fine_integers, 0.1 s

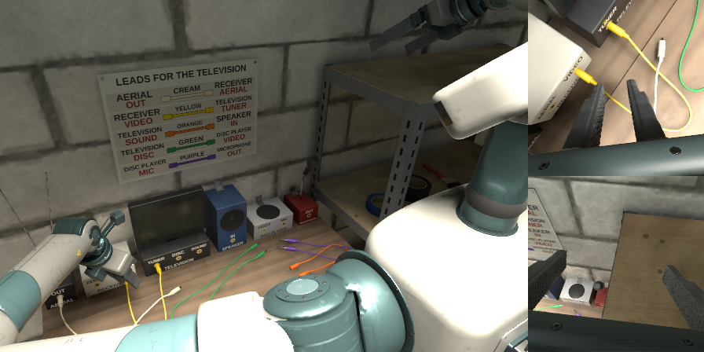R 551 -329 621, 79 14 -59, 7 -99 -14, 128. L 611 384 87, 28 -31 -91, -74 -67 -1, 30. Base. Camera -127 425 817, 74 -43 -52, -48 -87 3
55125,-32860,62143,-26688,-57,-13316,12800,61107,38395,8743,26603,-11902,5834,2960,0,0,0

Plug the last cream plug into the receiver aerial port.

55122,-32871,62141,-26674,-52,-13315,12800,59649,33064,8387,24698,-14735,5269,2960,-4,-3,1
